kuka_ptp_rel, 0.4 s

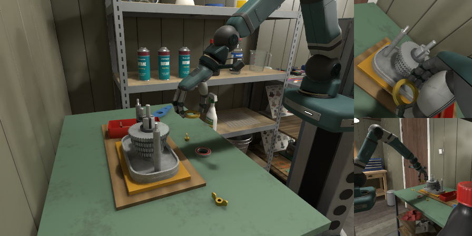R joints -15 21 109 13 0, 600 164 945, 0 0 -100, 96 26 0, 45, tips 15 15 124, 24 76 125, 6 75 125. Torso joints 566. Camera 716 764 1176, -11 -92 -38, -99 12 1

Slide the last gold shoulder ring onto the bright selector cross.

PTP_REL {A1 -0.47, A2 6.18, A3 -19.44, A4 13.19, A5 -0.08}
GRIP(30.8)
